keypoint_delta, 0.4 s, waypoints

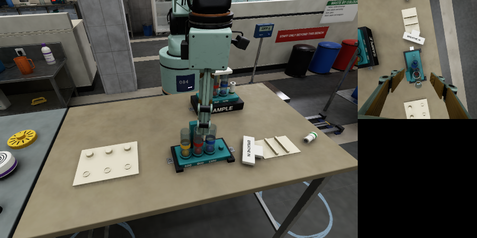R 63 326 429, 0 100 0, -12 0 -99, 93. Base. Camera 1369, -2 61 79, 100 2 0

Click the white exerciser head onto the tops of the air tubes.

R550499506546500483452499515 B500500500
